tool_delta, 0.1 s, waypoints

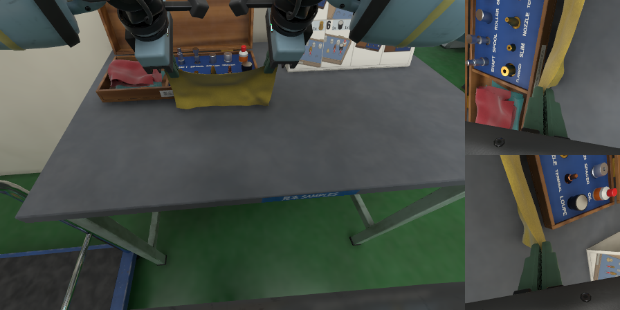R 83 231 424, -8 89 45, -6 -45 89, 2. L -131 234 411, 2 89 45, 5 45 -89, 2. Base. Head -4 53. Camera 353, 0 80 60, 100 0 0

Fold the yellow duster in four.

R499491499501500500498 L500509498499500500498 B501500500
